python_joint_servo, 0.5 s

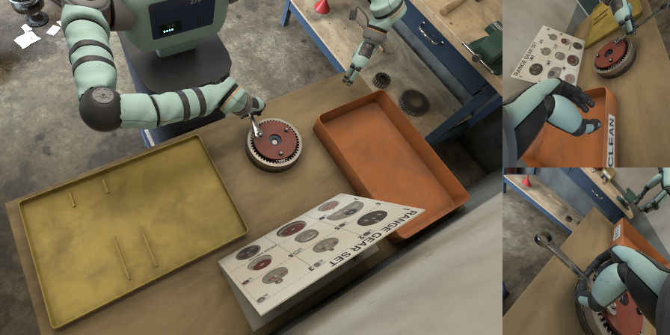R joints 97 35 -87 107 101 -45 21, 377 93 61, -10 0 -99, 10 100 -1, 3, tips 15 27 90, 15 48 92, 6 38 52. L joints 53 112 -50 110 149 -59 -29, 431 387 168, 1 0 -100, -64 77 0, 20, tips 12 -23 104, 20 -55 106, 6 -56 105. Torso joints 227. Base. Camera 828 -257 890, -32 29 -90, 47 88 12
right.servo_j([1.688, 0.608, -1.519, 1.864, 1.770, -0.791, 0.362])
right.gripper.move(0.003)
right.move_thumb(0.015, 0.027, 0.090)
right.move_index(0.015, 0.048, 0.092)
right.move_middle(0.006, 0.038, 0.052)
left.servo_j([0.929, 1.951, -0.864, 1.915, 2.598, -1.024, -0.510])
left.gripper.move(0.020)
left.move_thumb(0.012, -0.023, 0.104)
left.move_index(0.020, -0.055, 0.106)
left.move_middle(0.006, -0.056, 0.105)
torso.move(0.227)
base.move(0.000, 0.000, 0.000)

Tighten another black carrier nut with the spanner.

right.servo_j([1.752, 0.565, -1.575, 1.900, 1.468, -0.786, 0.877])
right.gripper.move(0.000)
right.move_thumb(0.016, 0.035, 0.087)
right.move_index(0.016, 0.041, 0.088)
right.move_middle(0.006, 0.038, 0.053)
left.servo_j([0.929, 1.949, -0.865, 1.913, 2.598, -1.025, -0.511])
left.move_thumb(0.013, -0.024, 0.104)
left.move_index(0.020, -0.056, 0.106)
